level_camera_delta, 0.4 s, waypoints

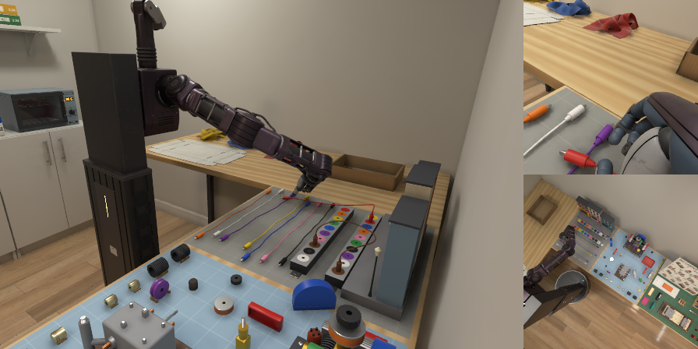R 131 457 1051, -47 87 16, 31 0 95, 8, tips 15 25 90, 15 55 92, 5 36 62, -9 34 55, -18 34 49. Base. Camera 490, 1 35 94, 100 -3 0

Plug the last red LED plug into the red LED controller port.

R476523507500500500501t500500500i500500499m500500500r500500500l501500499 B500500500
